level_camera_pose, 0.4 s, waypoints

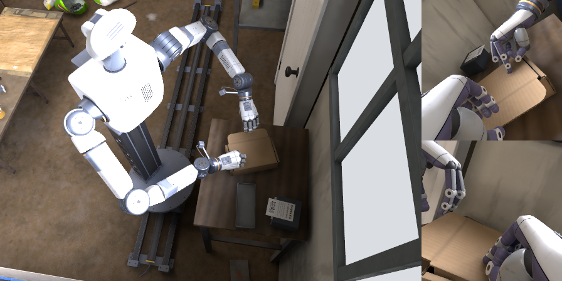R 93 1361 640, 48 79 39, 83 -55 8, 0, tips 21 44 80, 17 47 124, 6 43 74, -10 41 66, -22 39 60. L 124 1333 778, 5 97 -23, -19 24 95, 21, tips 15 -29 124, 21 -65 126, 4 -65 125, -13 -65 122, -27 -68 110. Base. Camera 1435, -3 88 47, 100 3 0
R523840410548579539583445508000t500500500i500500500m500500500r500500500l500500500 L531833444505597477481524595021t500500500i500500500m500500500r500500500l500500500 B500500500

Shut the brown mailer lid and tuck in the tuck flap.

R523841410548579539584446508000t501500500i500501500r500500501 L531837445505597477482524595021r500499500
